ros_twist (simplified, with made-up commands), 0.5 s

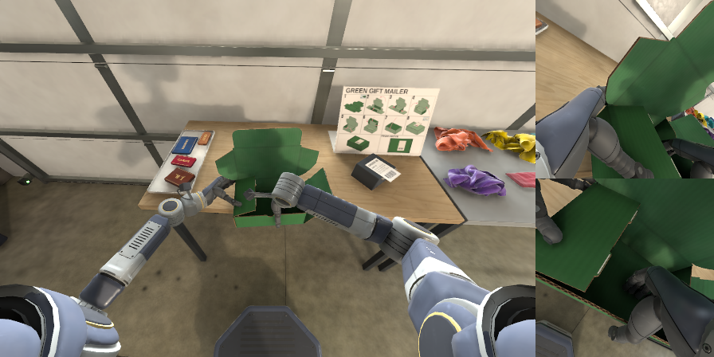R 452 -32 807, -25 1 -97, 97 2 -25, 66, tips 14 5 124, 20 86 125, 4 87 125, -12 83 122, -27 85 109. L 529 97 864, 4 -97 -25, -100 -5 1, 96, tips 23 26 115, 22 -118 117, 4 -119 118, -12 -120 114, -28 -115 94. Base. Head 0 49. Camera 109 1 1402, 66 0 -75, 0 -100 0

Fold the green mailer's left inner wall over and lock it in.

right_twist: {linear: {x: 0.000, y: -0.001, z: 0.000}, angular: {x: 0.00, y: 0.00, z: 0.00}}
right_gripper: {position: 0.066}
right_thumb: {thumb_x: 0.000, thumb_y: 0.000, thumb_z: 0.000}
right_index: {index_x: 0.000, index_y: 0.000, index_z: 0.000}
right_middle: {middle_x: 0.000, middle_y: 0.000, middle_z: 0.000}
right_ring: {ring_x: 0.000, ring_y: 0.000, ring_z: 0.000}
right_little: {little_x: 0.000, little_y: 0.000, little_z: 0.000}
left_twist: {linear: {x: 0.001, y: -0.001, z: -0.005}, angular: {x: 0.00, y: 0.00, z: 0.00}}
left_gripper: {position: 0.096}
left_thumb: {thumb_x: -0.009, thumb_y: 0.001, thumb_z: 0.001}
left_index: {index_x: 0.001, index_y: 0.002, index_z: 0.000}
left_middle: {middle_x: 0.000, middle_y: 0.000, middle_z: 0.000}
left_ring: {ring_x: 0.000, ring_y: 0.000, ring_z: 0.000}
left_little: {little_x: 0.000, little_y: 0.000, little_z: 0.000}
cmd_vel: {linear: {x: 0.000, y: 0.000}, angular: {z: 0.000}}
head: {pan: 0.00, tilt: 0.00}
